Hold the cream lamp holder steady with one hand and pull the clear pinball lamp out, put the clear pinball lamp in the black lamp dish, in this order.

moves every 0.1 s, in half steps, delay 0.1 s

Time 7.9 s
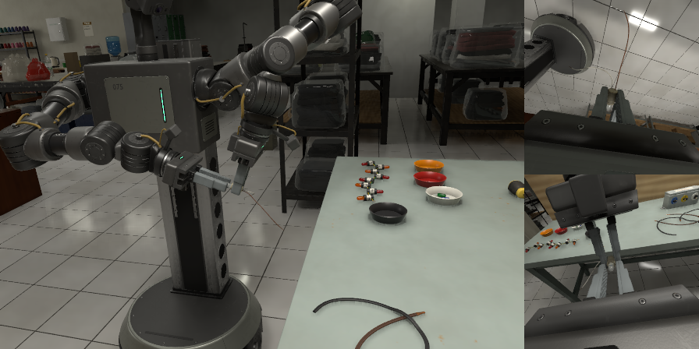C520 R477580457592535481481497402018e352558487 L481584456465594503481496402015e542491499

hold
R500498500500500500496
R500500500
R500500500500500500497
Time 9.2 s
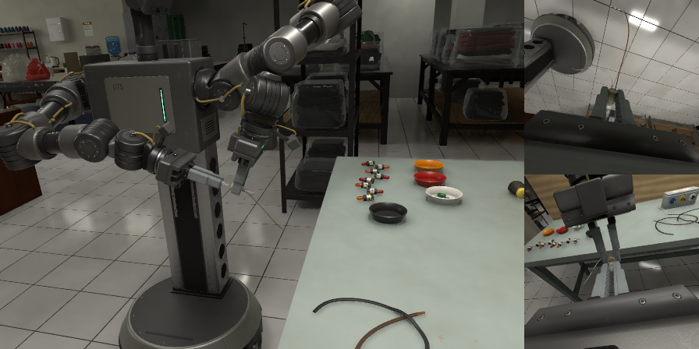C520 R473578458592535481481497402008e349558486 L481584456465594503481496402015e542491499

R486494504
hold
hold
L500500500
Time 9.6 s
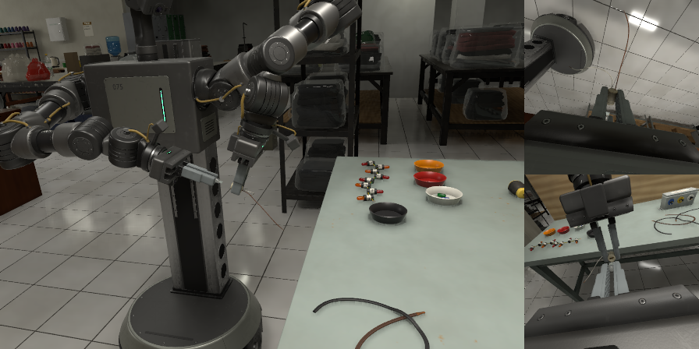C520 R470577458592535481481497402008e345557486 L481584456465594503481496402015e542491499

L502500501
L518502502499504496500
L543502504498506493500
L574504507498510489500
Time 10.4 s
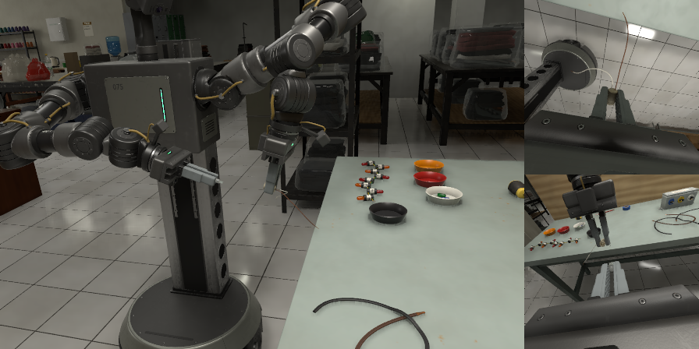C520 R470577458592535481481497402008e345557486 L503585457476597503470496405015e547491506

L623508513495518479500e504486531
L623510513495518477500
L623512511495518477500
L613522510496516480500
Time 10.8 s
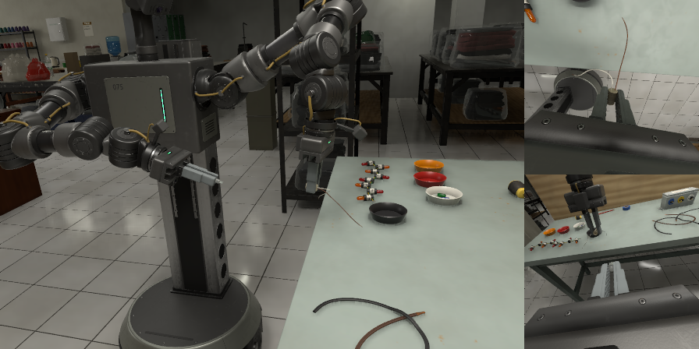C520 R470577458592535481481497402008e345557486 L526587460490599502458497409015e548489512

L600538509496516482500
L568562506
L535578504
L513574500
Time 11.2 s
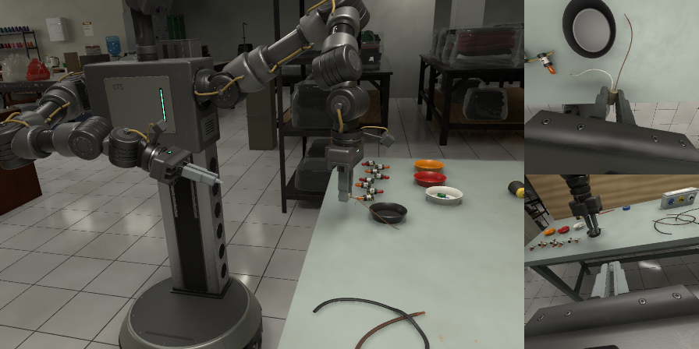C520 R470577458592535481481497402008e345557486 L543596461499600500450500413015e551492514

L504558499
L500538500499500497500
L499526502
L497512501
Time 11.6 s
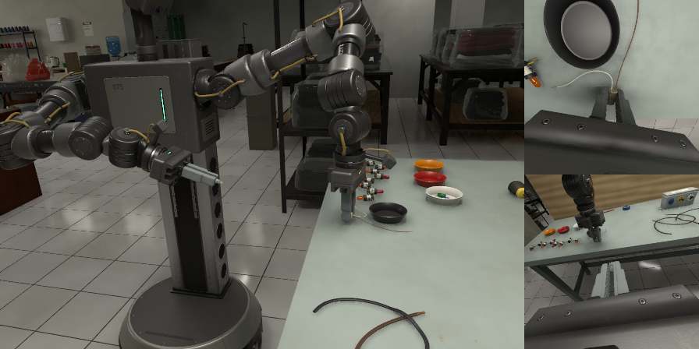C520 R470577458592535481481497402008e345557486 L544607461500600500450500413015e554501511

hold
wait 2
L500500500
L500500500500500500510
hold
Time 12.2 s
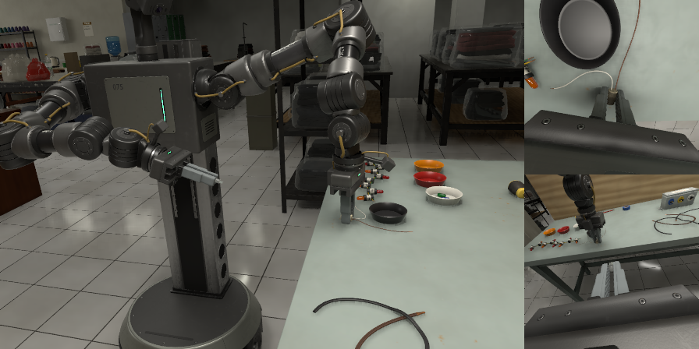C520 R470577458592535481481497402008e345557486 L544608461500600500450500413015e554502511

hold
hold
L500496500
L500480500
L498460499
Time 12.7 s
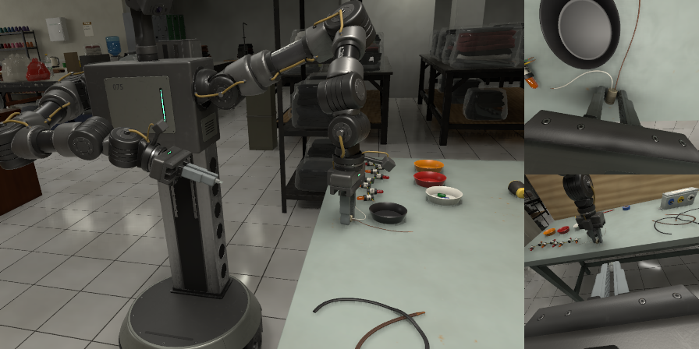C520 R470577458592535481481497402008e345557486 L544608461500600500450500413025e554502511

L487434500
L471418498501498503500
L438428495503492510500e477454507
L410448492505484517500
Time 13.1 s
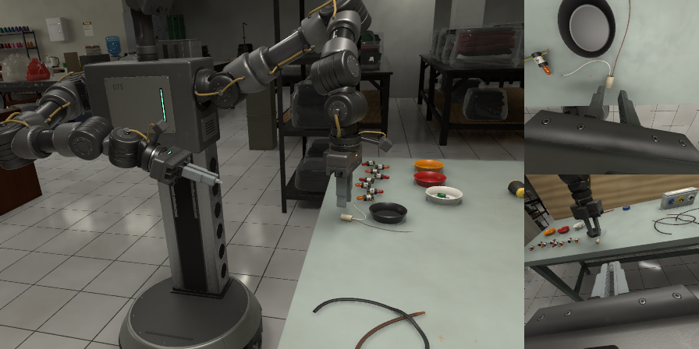C520 R470577458592535481481497402008e345557486 L541595461499600500451500413025e552494513

L388470489507482522500
L384480487507480523500
L384486487505482521500
L379484488505480521500
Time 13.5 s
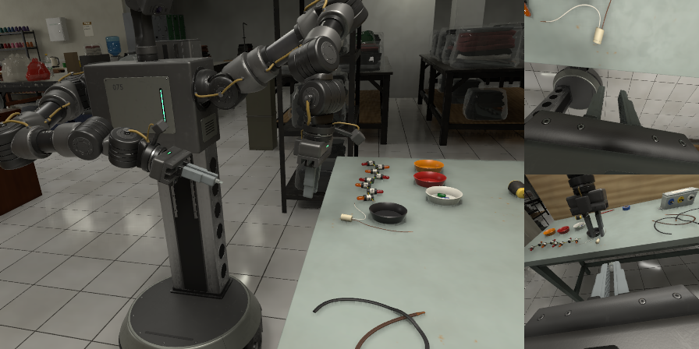C520 R470577458592535481481497402008e345557486 L519589459485599503462497407025e549491511

L379484488505482521500
L382484487505482523500
L387484490505482521500
L394484493504484518500
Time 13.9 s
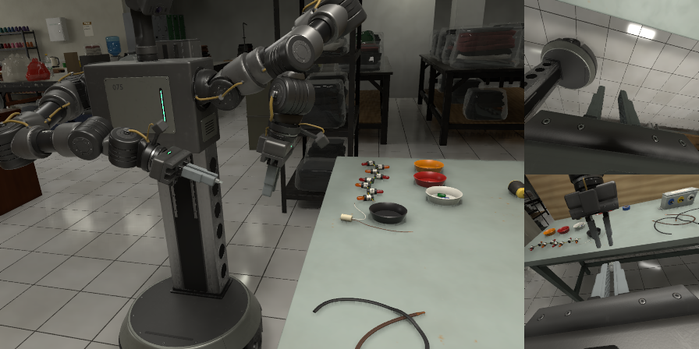C520 R470577458592535481481497402008e345557486 L496585456472596504474497403025e547493505

L405480499502488513500
L420478506
L440480509
L457484508
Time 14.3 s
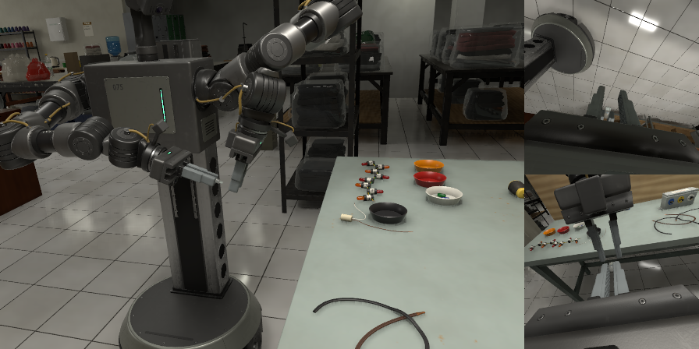C520 R470577458592535481481497402008e345557486 L479582457466594503481497402025e543491499

L469488504
L477492505
L487496502
hold
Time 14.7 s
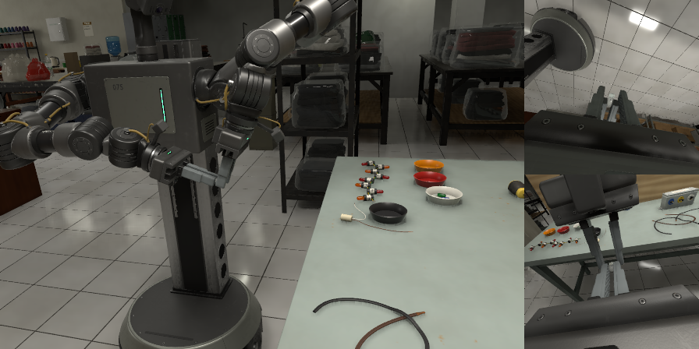C520 R470577458592535481481497402008e345557486 L473580458465594503481496402025e539489497

hold
hold
L500500500502500501496
hold
hold
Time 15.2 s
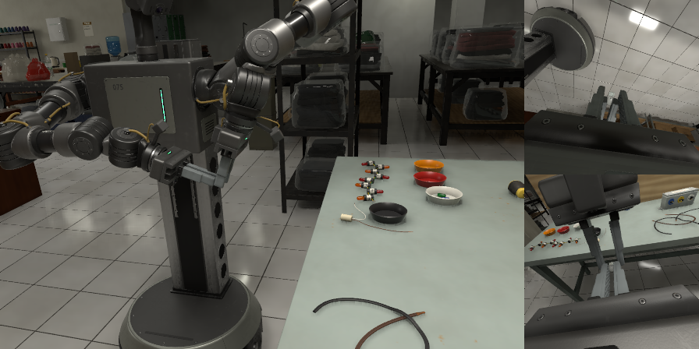C520 R470577458592535481481497402008e345557486 L473579458465594503481497402025e539488497

L499498502498500499496
L499498502498500499496
L499500502500500500496
L500500500500500500496
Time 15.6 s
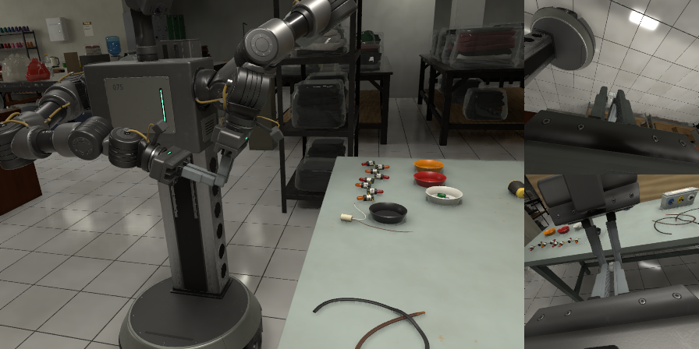C520 R470577458592535481481497402008e345557486 L473579458465594503481496402017e539488497

L500500500500500500496
L500500500500500500497
L500500500500500500497
hold
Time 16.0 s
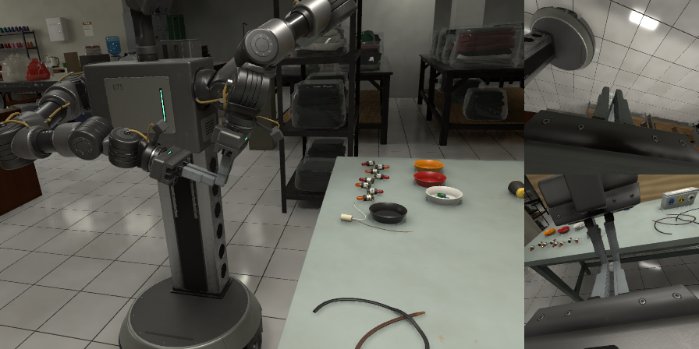C520 R470577458592535481481497402008e345557486 L473579458465594503481497402010e539488497

hold
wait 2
R497500501500500500527
hold
hold
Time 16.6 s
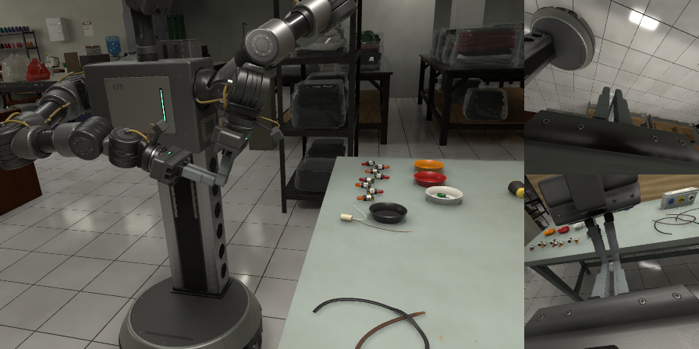C520 R470577458592535481481497402012e345557486 L473579458465594503481496402009e539488497

R500500500
hold
hold
R497498501 L509502499
R490496503 L527510495
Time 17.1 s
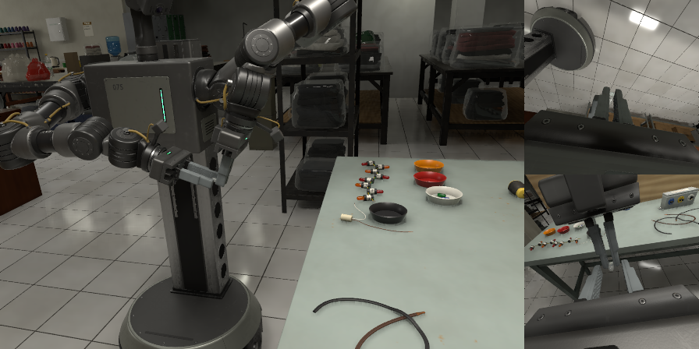C520 R470578458592535481481497402035e345557486 L473579458465594503481496402009e539488497

R482492504 L558516492501500498500
R473490505 L587520492501498496500
R470488507 L607516497501496492500
R468488506 L619508505500494487500
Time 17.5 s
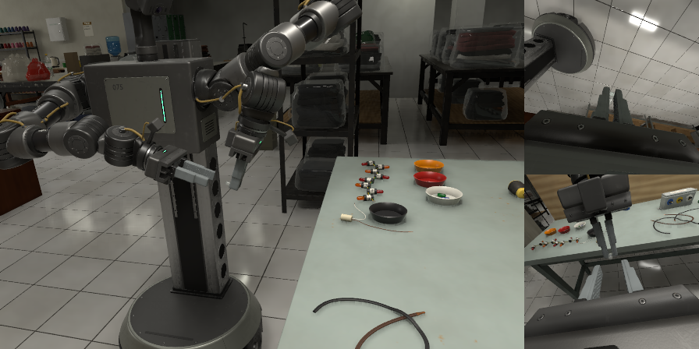C520 R467576459592535481481497402035e342557486 L483582456466594503482497402009e544492500

R473488505 L621500510499492485500e527500552
R479490505 L623498511499490485500
R489494502 L623498511501490484500
R496498501 L627498512501492484500
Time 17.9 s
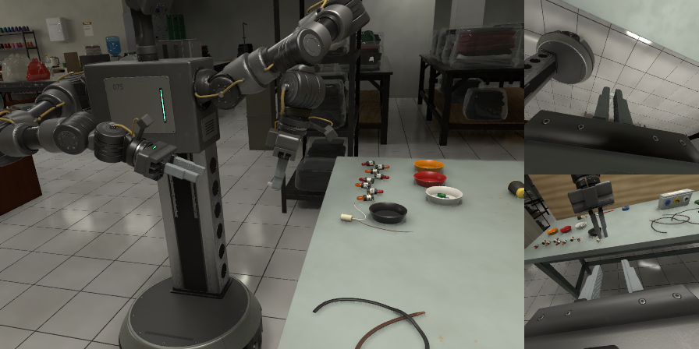C520 R461574460592535481481497402035e336556487 L506583457473596501487498401009e550494511

L628498510501492484500
L628496510500492483500
L625496512500490481500
L627496512500490481500
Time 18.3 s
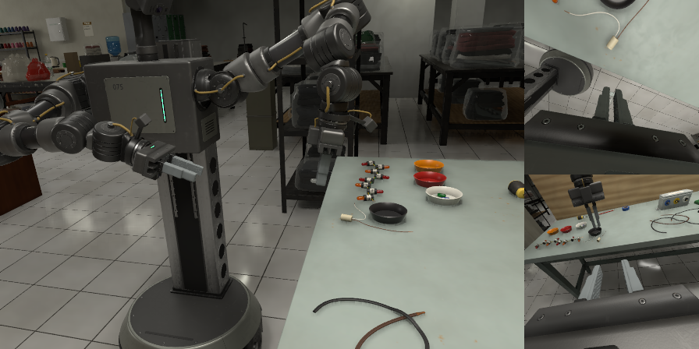C520 R461574460592535481481497402035e336555487 L531583459483598501492499400009e552493518

L625500512500490481500
L628506510500490481500
L616526508501492484500
L595552507500494487500
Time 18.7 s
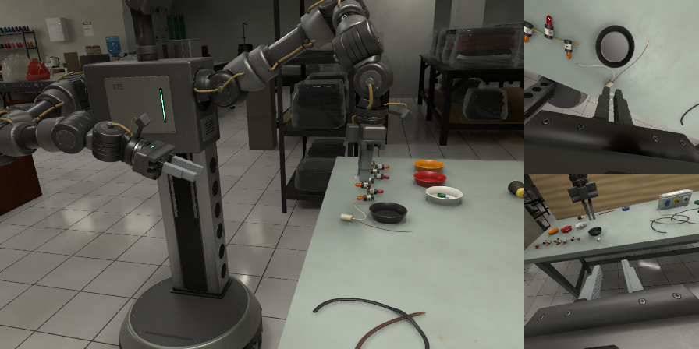C520 R461574460592535481481497402035e336555487 L556583461494600500499500400009e552491520

L562564505
L531560502499498496500
L510540501
L500518500
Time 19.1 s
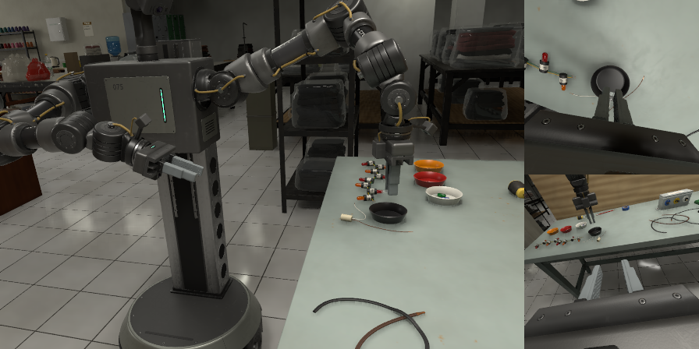C520 R461574460592535481481497402035e336555487 L570594462499600500502500400009e555498518

hold
hold
hold
L499516502
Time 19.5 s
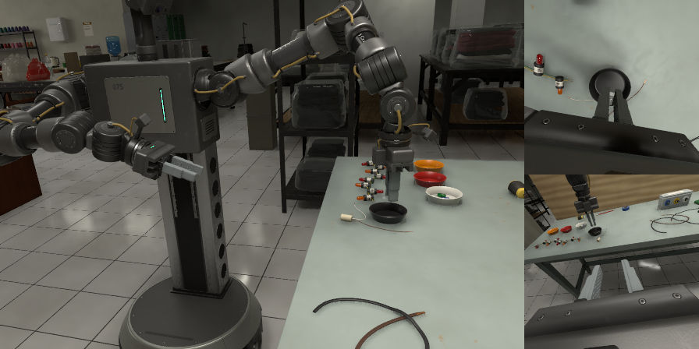C520 R461574460592535481481497402035e336555487 L570596462500600500502500400009e556500517

L499534504
L501544504
L501542503
L501532503
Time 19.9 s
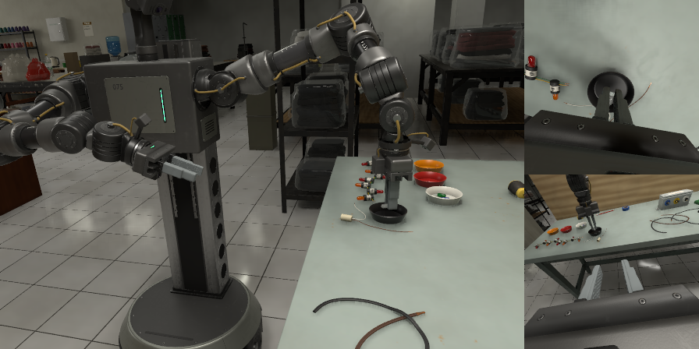C520 R461574460592535481481497402035e336555487 L570603463500600500502500400009e557503517

L499524502
L500512500
L500504500
hold
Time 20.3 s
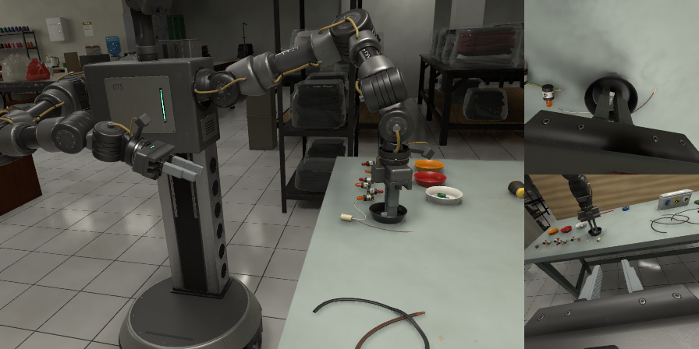C520 R461574460592535481481497402035e336555487 L570607463500600500502500400009e558506516

hold
L500498500500500500513
hold
hold
hold
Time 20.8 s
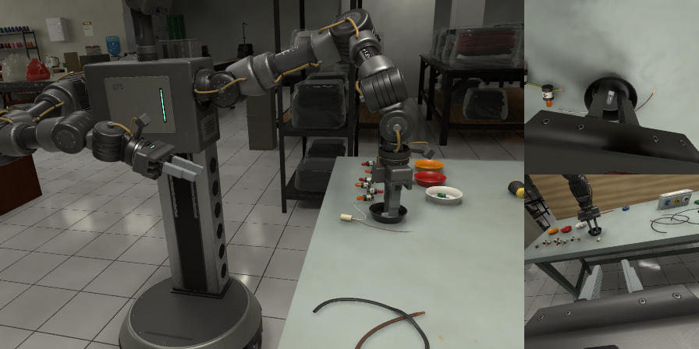C520 R461574460592535481481497402035e336555487 L570607463500600500502500400022e558506516

L499490502
L499474502e491476501
L498448499
L498422499
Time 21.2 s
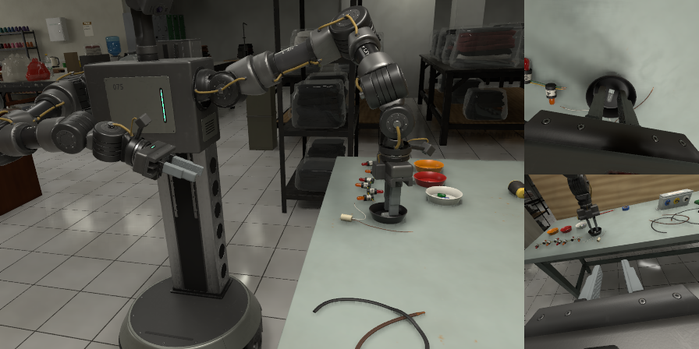C520 R461574460592535481481497402035e336555487 L570604463500600500502500400022e558505517

L498408499
L499402502
L500416500
L500436500
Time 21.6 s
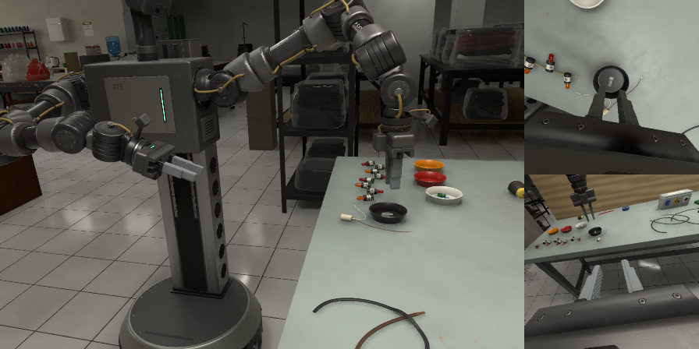C520 R461574460592535481481497402035e336555487 L570586463500600500502500400022e554494519

L500464500
L500484500
hold
hold
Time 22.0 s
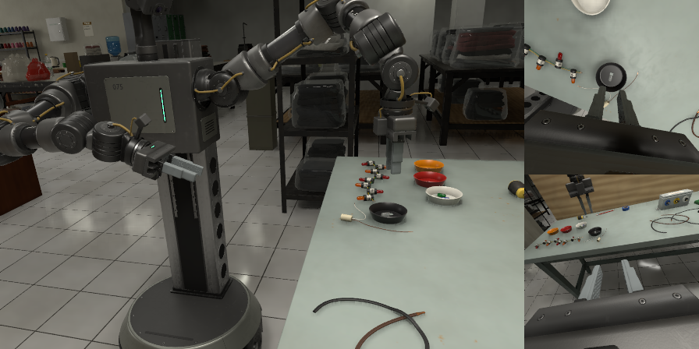C520 R461574460592535481481497402035e336555487 L570579463500600500502500400022e551489520

hold
hold
hold
hold
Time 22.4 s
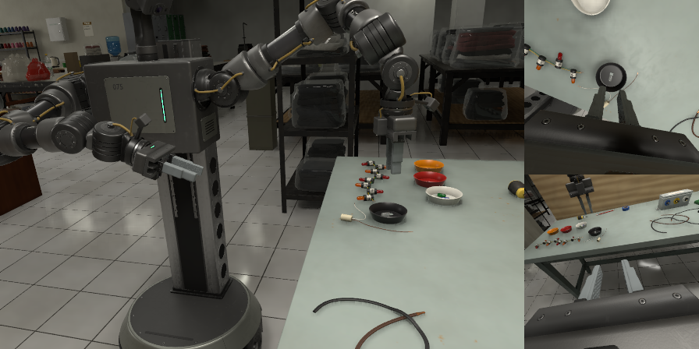C520 R461574460592535481481497402035e336555487 L570579463500600500502500400022e551489520

hold
hold
hold
hold
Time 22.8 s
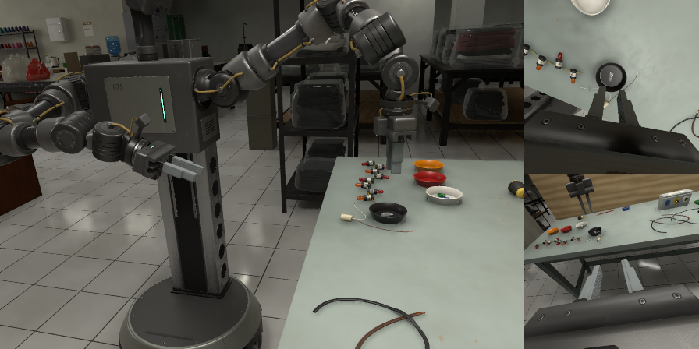C520 R461574460592535481481497402035e336555487 L570579463500600500502500400022e551489520

done
